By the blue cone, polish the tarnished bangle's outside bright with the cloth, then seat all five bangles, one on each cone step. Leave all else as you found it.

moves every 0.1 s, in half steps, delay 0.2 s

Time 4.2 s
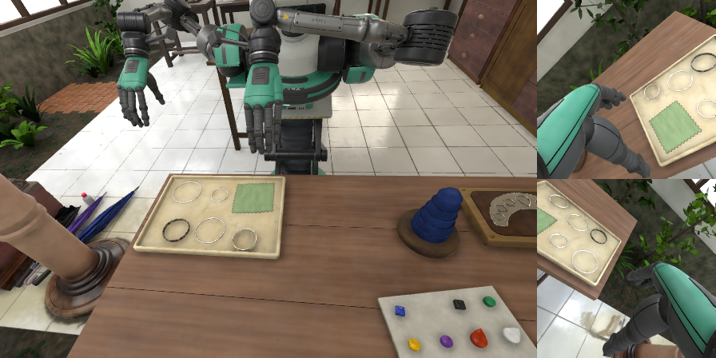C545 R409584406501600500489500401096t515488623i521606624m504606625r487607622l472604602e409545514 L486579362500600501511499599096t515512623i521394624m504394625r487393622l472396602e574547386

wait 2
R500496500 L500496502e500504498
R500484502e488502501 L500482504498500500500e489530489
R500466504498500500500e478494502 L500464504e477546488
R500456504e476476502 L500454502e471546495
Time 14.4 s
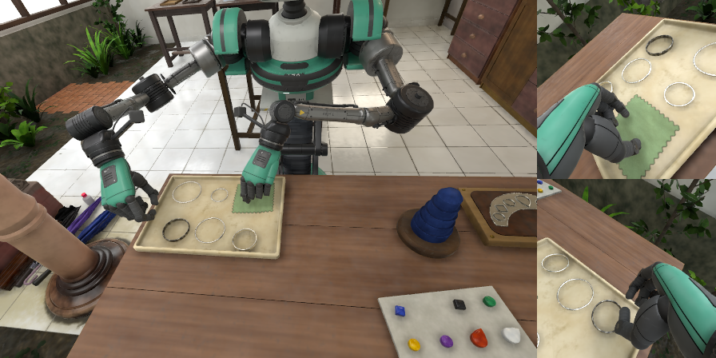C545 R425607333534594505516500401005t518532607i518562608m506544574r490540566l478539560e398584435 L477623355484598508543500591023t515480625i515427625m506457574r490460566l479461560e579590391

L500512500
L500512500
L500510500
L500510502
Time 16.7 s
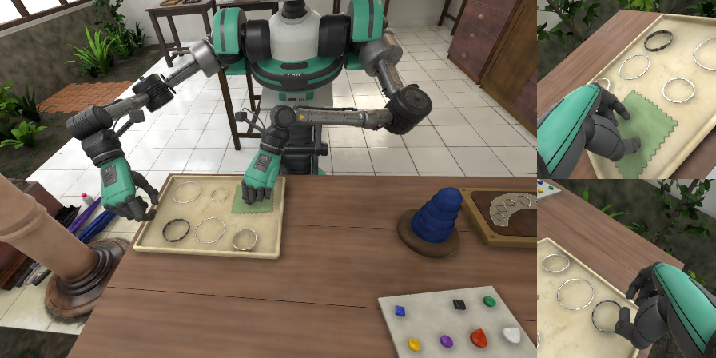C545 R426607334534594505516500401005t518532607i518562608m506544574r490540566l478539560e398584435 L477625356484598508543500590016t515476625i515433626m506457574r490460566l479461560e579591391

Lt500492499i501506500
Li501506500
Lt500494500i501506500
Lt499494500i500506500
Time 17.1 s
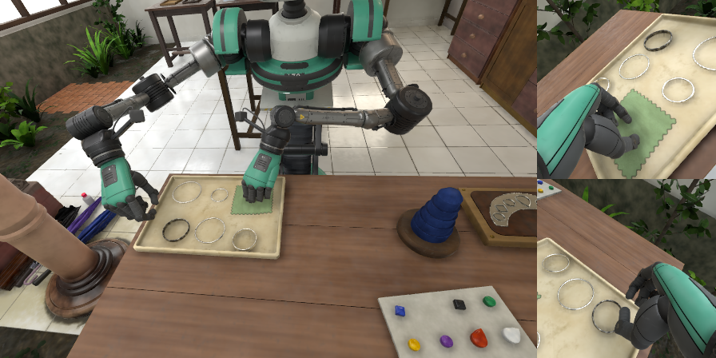C545 R425607334534594505516500401005t518532607i518562608m506544574r490540566l478539560e398584435 L477625356484598508543500590008t516471625i516440626m506457574r490460566l479461560e579591391

Lt499494500i500507500
Lt499492499i501507499
Lt499492499i501507498
Lt500492499
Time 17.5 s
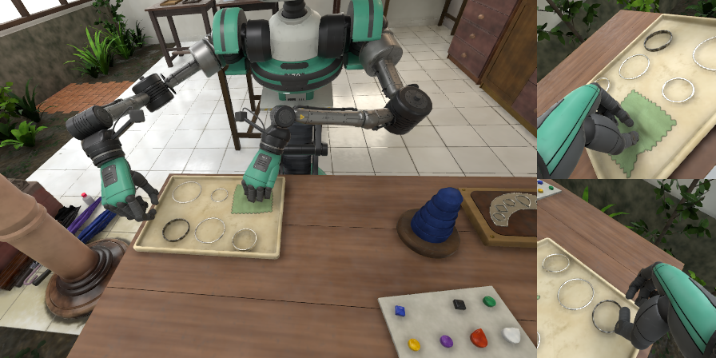C545 R425607334534594505516500401005t518532607i518562608m506544574r490540566l478539560e398584435 L477625356484598508543500590000t516466625i517448626m506457574r490460566l479461560e579591391

hold
Lt500494498
Lt500490496i501508497m500500498r500500498l500500498
Lt500486495i502513495m500500497r500500497l501500497
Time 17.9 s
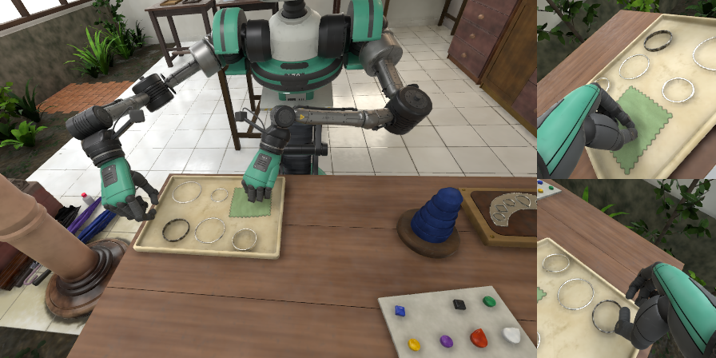C545 R425607334534594505516500401005t518532607i518562608m506544574r490540566l478539560e398584435 L477625356484598508543500590000t516462625i517450625m506457574r490460566l479461559e579591391

Lm500500497r500500497
Lm500500497r500500497l501499497
Lt501486495i502512495m500500497r500500497
L500506500t501485495i502512495m500500497r500500497l500500498
Lm500500497r500500497l500500498
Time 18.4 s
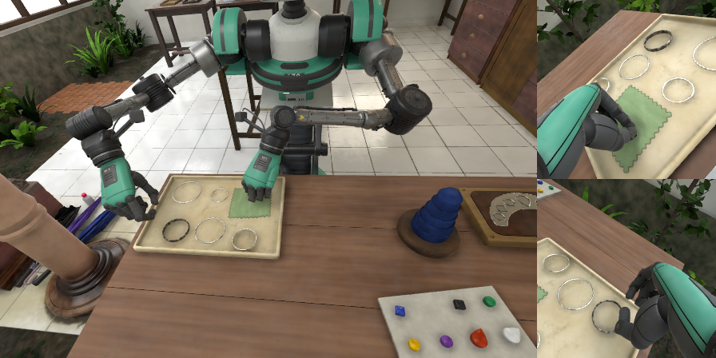C545 R425607334534594505516500401005t518532607i518562608m506544574r490540566l478539560e398584435 L477626356484598508543500590000t515461624i517452625m506457570r490460562l479460556e579591391

Lm500500497l500500498
Lm500500497r500499497l500499498
Lm500500497l500499498
R500502500500496502500 L500502498
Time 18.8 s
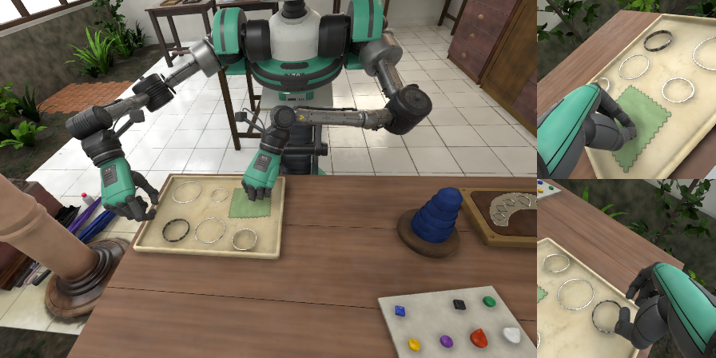C545 R425607334534594505516500401005t518532607i518562608m506544574r490540566l478539560e398584435 L477626356484598508543500590000t515461624i517451625m506457566r490460558l479460553e579591391

R500504500496488504500 L500498498m500499498r499499499l500499499
R498510502495476509500 L504488500500500502500l500499499
R496516504491462515500 L512474503501496506500m500499499r500499499
R497520508488450519500 L533460507503490514500r500498499
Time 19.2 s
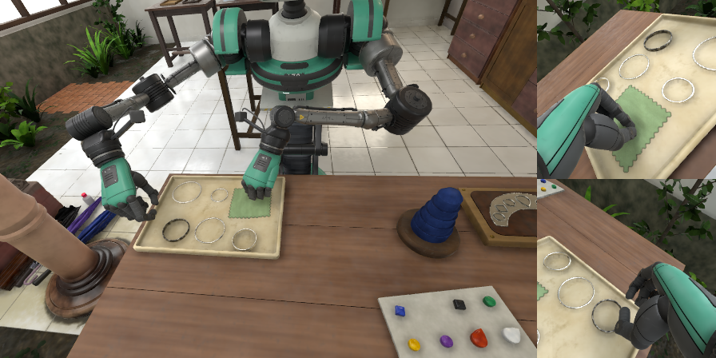C545 R425607334531595506522499402005t518532607i518562608m506544574r490540566l478539560e399584435 L477625356484598508543500591000t515460624i517451625m506456563r490459557l478459551e579591391

R499524510486440524500 L558454514506482523500
R497530510486438524500 L576452518511478529500
R497534510486442522500 L587452521512474535500i502511495e603506544
R497538508488452519500 L578458518511476531500t501494499i501503499m500499499r500499499
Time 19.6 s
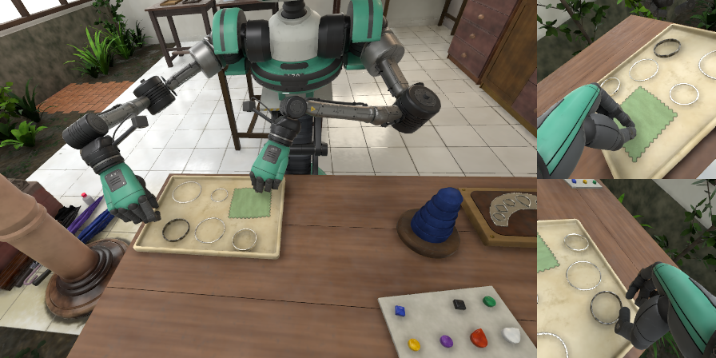C545 R424613335512599505561497421005t518532607i518562608m506544574r490540566l478539560e401585431 L487616358469595509532502595000t515460624i517451625m506455563r490457556l478458551e592592395

R497540508491466515500 L558470516508482523500t501495498i501502499m500500501r500500501l501500501
R497534506495478509500 L531484511505490514500t500496498m500501503r500501503l501501502
R496528502498488504500 L513494505m500501504l501501503
R498516500 L502498500502500502500m500501503r500501503
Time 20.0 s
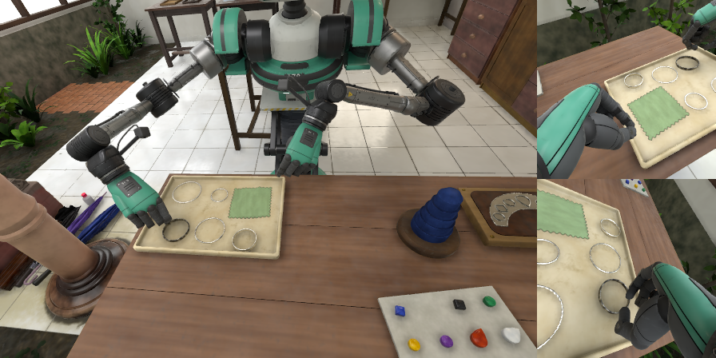C545 R423620337501600501579500439005t518532607i518562608m506544574r490540566l478539560e402587430 L499609361452587508519501598000t515460624i517449625m506455563r490457556l478458551e607593403

R500508500500498500500 Lm500500502l500501502
R500500502
Lm500500501
hold
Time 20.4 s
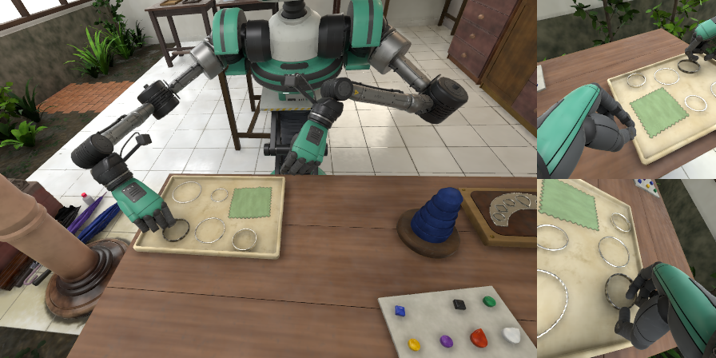C545 R422623337500600500582500442005t518532607i518562608m506544574r490540566l478539560e403587430 L499609361451586509518500598000t515460624i517449625m506456567r490458560l479460554e607593403

hold
R500500500 Li500503499
Lt500496499
R500500500
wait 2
R500494500502508498500 L496500500500502498500t500499499i500501500m500500501r500501501
R502486498503520494500 L490502499498504496500t500508500i499491501m500500503r500501503l500500502
R501474494507536487500 L481502496497506492500t500518500i498478501m500500505r500502504l500501504
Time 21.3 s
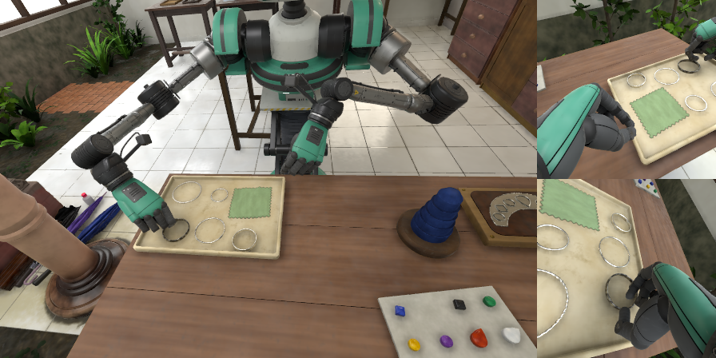C545 R422623337500600500581500442005t518532607i518562608m506544574r490540566l478539560e403587430 L499609361451587509519500598000t515460624i517449625m506456568r490458560l478460555e607592403

R503464492512548481500 L473504495497508488500t500519500i498476500m500500505
R503456490514556478500e487488513 L465504491494510484500i499485499m500500502r500500502
R505456489514560476500e484486516 L459506490494512482500m500500502r500500502l501500502
R503456492514560476500 L453508489494514481500
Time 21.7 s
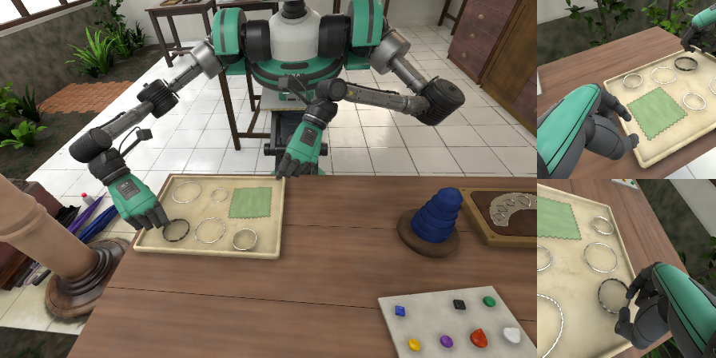C545 R423617336512599505562497422005t518532607i518562608m506544574r490540566l478539560e401586432 L495610360457590510523501597021t515477624i515427626m506456573r490460564l478461558e600592399

R503462494512554479500 L449508489492516479500i500501500r500500501
R503468494508542483500 L449506489492516481500t500500501
R504480498507528489500 L453508489492514483500
R502490500504514496500 L461508492494512484500
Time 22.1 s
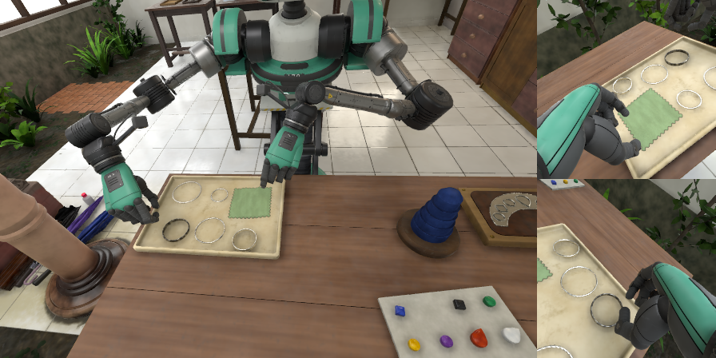C545 R425609334530595506526498403005t518532607i518562608m506544574r490540566l478539560e398584435 L486612358471595509534501594025t515481624i515425626m506456574r490460566l479461560e587589392

R502496500502506498500 L471504493495510486500t501499500i500501500
L479502496497506490500
L486502497497504494500t500499500
hold
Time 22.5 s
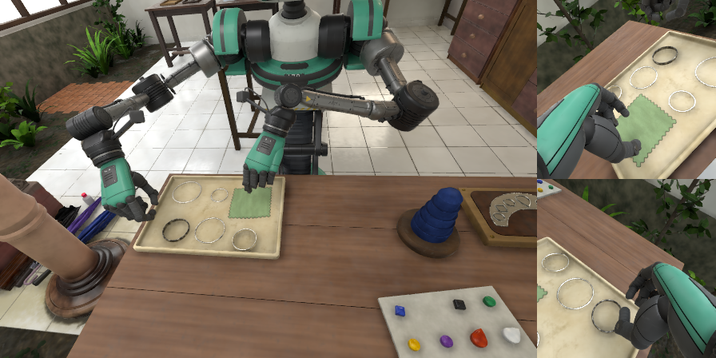C545 R425607333534594506516500401005t518532607i518562608m506544574r490540566l478539560e398584435 L478613356483598508542500591024t515480625i515426626m506456574r490460566l479461560e579587389

hold
hold
L501512494e506498501
L505524485
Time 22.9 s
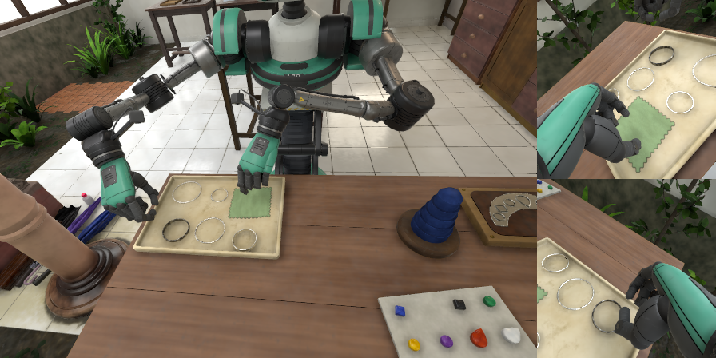C545 R425607333534594506516500401005t518532607i518562608m506544574r490540566l478539560e398584435 L477613355485599507543500590023t515480625i515426626m506456574r490460566l479461560e577587389

L506536481
L506544483
L503536492
L502522498
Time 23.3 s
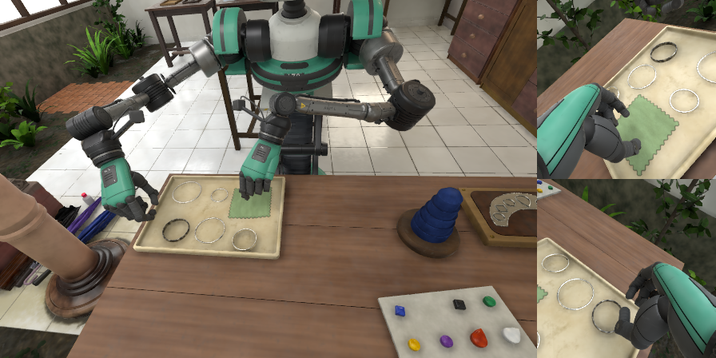C545 R425607333534594506516500401005t518532607i518562608m506544574r490540566l478539560e398584435 L478620352484599507543500590023t515480625i515426626m506456574r490460566l479461560e579588390

L500508500
hold
hold
hold
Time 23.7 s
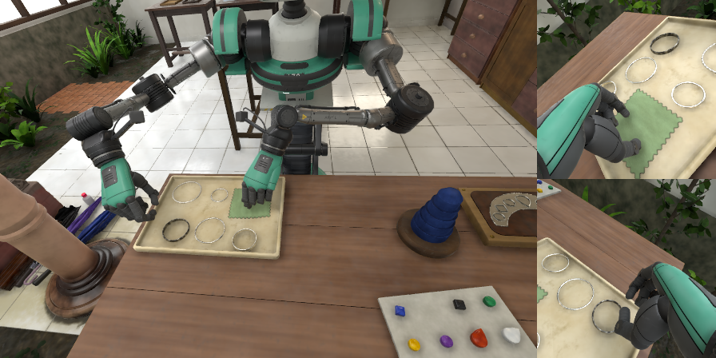C545 R425607333534594506516500401005t518532607i518562608m506544574r490540566l478539560e398584435 L478623352484599507543500590023t515480625i515426626m506456574r490460566l479461560e579590391

L500504500
L500508500
L500512502
L500510502
L500510500
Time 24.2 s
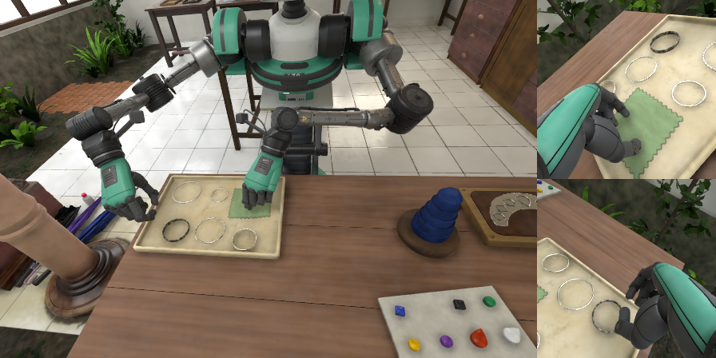C545 R425607333534594506516500401005t518532607i518562608m506544574r490540566l478539560e398584435 L478625352485599507543500590023t515480625i515426626m506456574r490460566l479461560e579590391

L500512500
L500500500
hold
hold
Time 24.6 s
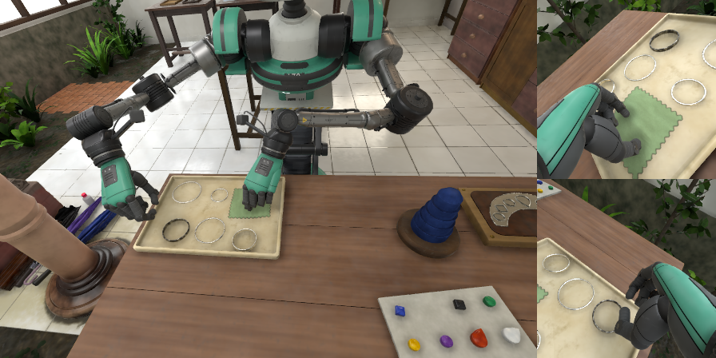C545 R426607334534594505516500401005t518532607i518562608m506544574r490540566l478539560e398584435 L479625352485599507543500590023t515479624i515426626m506456574r490460566l479461560e579591391

hold
hold
hold
hold
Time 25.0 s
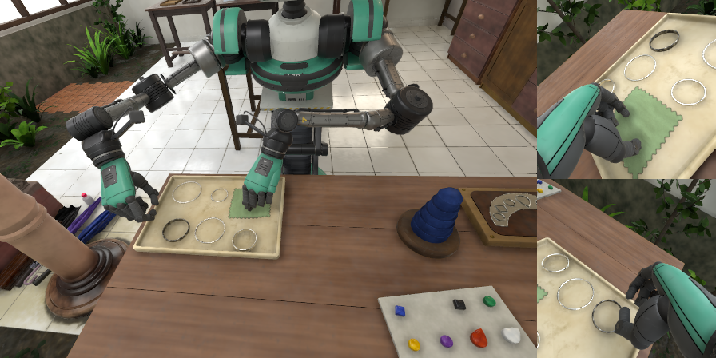C545 R425607334534594506516500401005t518532607i518562608m506544574r490540566l478539560e398584435 L478625352485599507543500590023t515480625i515426626m506456574r490460566l479461560e579591391

L500502500
hold
L500504500t500500499
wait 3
Lt500498501i500504500
L498504502t500496501i500505500
Li500506500
Lt500495500i500506500
Lt501494500i500506500
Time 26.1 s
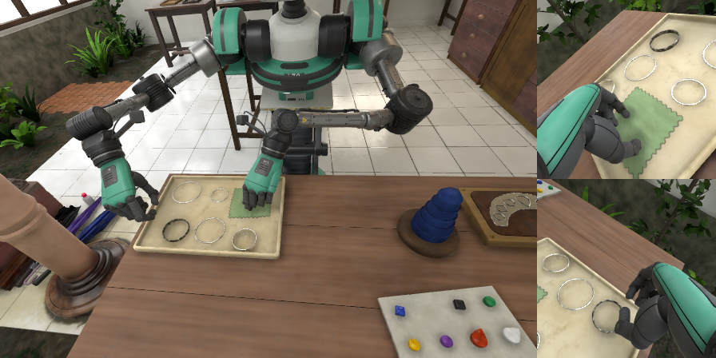C545 R426607334534594505516500401005t518532607i518562608m506544574r490540566l478539560e398584435 L478625352484599507543500590021t514479625i515430626m506456574r490460566l479461560e579591391

Lt501494500i500506500
L500506498t500493500i500506500
Lt500493500i500506500
Lt500492499i500506500
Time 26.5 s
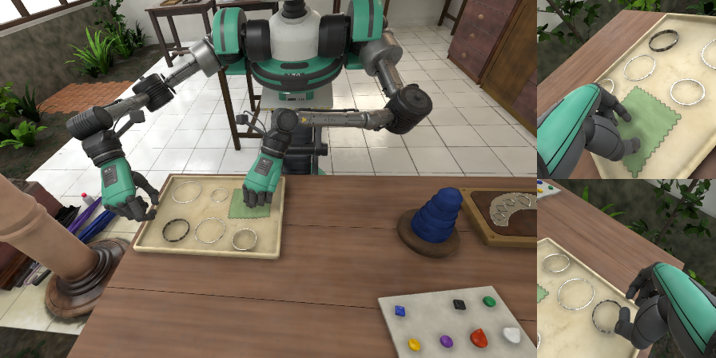C545 R426607334534594505516500401005t518532607i518562608m506544574r490540566l478539560e398584435 L478625352485599507543500590015t515476625i515437626m506456574r490460566l479461560e579591391

Lt500491499i501507500
Lt500492499i501507499
Lt500493500i501507499
L500506500t500494500i501506499
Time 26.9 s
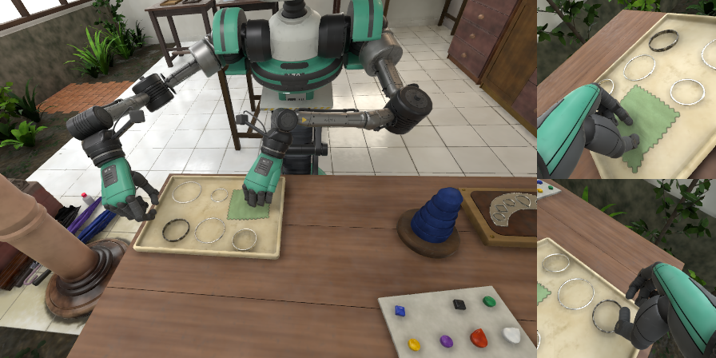C545 R425607334534594505516500401005t518532607i518562608m506544574r490540566l478539560e398584435 L478625352484599507543500590005t515470625i516444626m506456574r490460566l479461560e579591391

Lt500493500i501505499
Lt500492499
Lt500495499i500501500
Lt500489497i501506498m500500499r500499499l500500499
